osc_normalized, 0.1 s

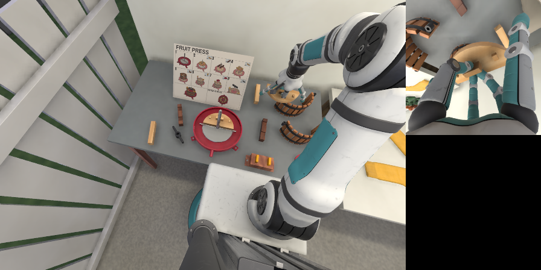R 612 -52 202, 22 -13 -97, 97 -6 23, 11, tips 0 -14 146, 98 -32 141, 7 11 146, -8 11 146, -89 -29 145. Base. Camera 2 201 843, 41 10 -91, 24 -97 0

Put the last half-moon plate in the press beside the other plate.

[-0.122, 0.085, -0.001, 0.002, 0.005, 0.007, 1.00, 0.000, 0.000, 0.000, 0.000, 0.000, 0.000, 0.000, 0.000, 0.000, 0.000, 0.000, 0.000, 0.000, 0.000, 0.000, 0.000, 0.000, 0.000]
